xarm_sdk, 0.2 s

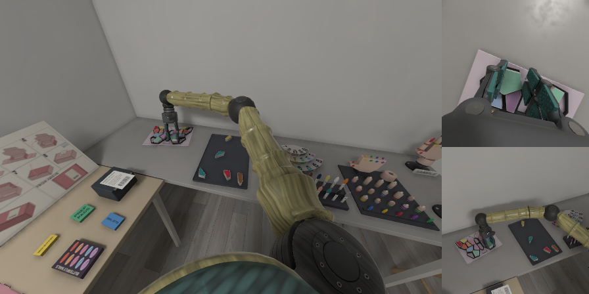R 913 -299 858, -26 17 -95, 55 83 0, 41. Base. Head -39 39. Camera 118 -54 1388, 61 -49 -62, -62 -78 0
arm.set_servo_cartesian([913.4, -298.6, 858.4, -180.0, -18.2, 146.5])
arm.set_gripper_position(311)
base.move(0.0, 0.0, 0.0)
head.move(-38.5, 38.6)

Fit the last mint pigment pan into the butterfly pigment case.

arm.set_servo_cartesian([912.3, -299.3, 850.9, -180.0, -18.2, 147.0])
arm.set_gripper_position(251)
base.move(-0.1, 0.0, 0.0)
head.move(-38.4, 38.6)
